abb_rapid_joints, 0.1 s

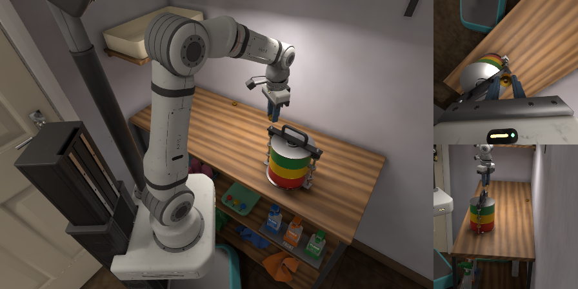R joints -44 12 107 0 61 -153, 393 320 258, -1 0 -100, -28 96 0, 25. Torso joints 433. Base. Camera 236 -379 810, -5 72 -70, 100 0 -7
MoveAbsJ [-43.7,11.9,107.0,0.4,61.2,-153.0], vmax, fine, tool0;
g_MoveTo 25.1;
Set_torso [433.1];
Set_base [0.0,0.0,0.0];

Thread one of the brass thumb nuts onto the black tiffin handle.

MoveAbsJ [-43.7,12.2,107.3,0.4,60.6,-152.9], vmax, fine, tool0;
g_MoveTo 12.9;
Set_base [0.2,0.0,0.0];
